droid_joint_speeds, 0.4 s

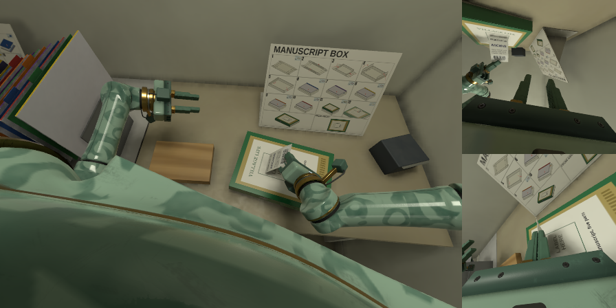R joints 71 26 -127 117 6 -80 -9, 392 -31 954, 74 41 -54, 9 -85 -52, 0. L joints -1 21 21 94 120 -93 -63, 426 297 1002, 52 -80 -30, 85 48 22, 32. Torso joints 460. Base. Camera 89 26 1477, 41 18 -89, 41 -91 0

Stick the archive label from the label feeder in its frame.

[-0.16, 0.09, 0.03, -0.14, -0.24, 0.17, -0.05, 1.00, 0.00, 0.00, 0.00, 0.00, 0.00, 0.00, 0.00, 0.71, -0.001, 0.000, 0.000, 0.000]
